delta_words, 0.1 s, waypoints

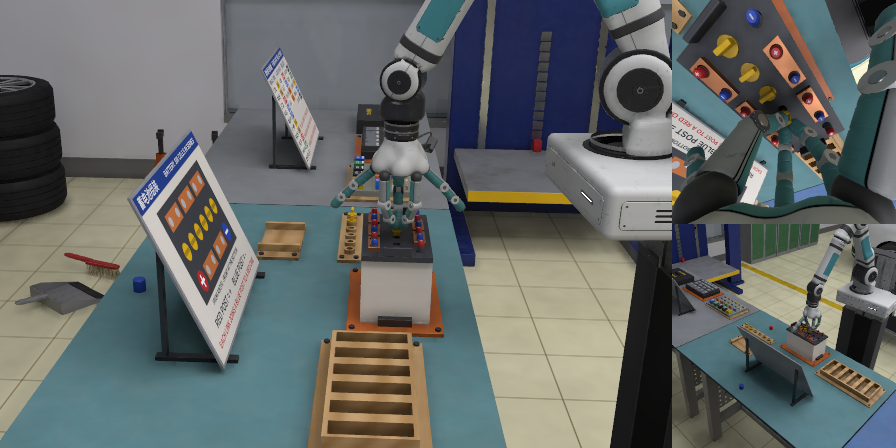R 117 511 1429, 0 100 0, -4 0 -100, 5, tips 0 -5 146, 113 -37 129, 7 12 146, -6 11 146, -113 -37 129. Base. Camera 684, 0 34 94, 100 -1 0

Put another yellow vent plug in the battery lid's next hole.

R down 2 close 5t500516489i500500500m494489493r506489493l500500500 B500500500
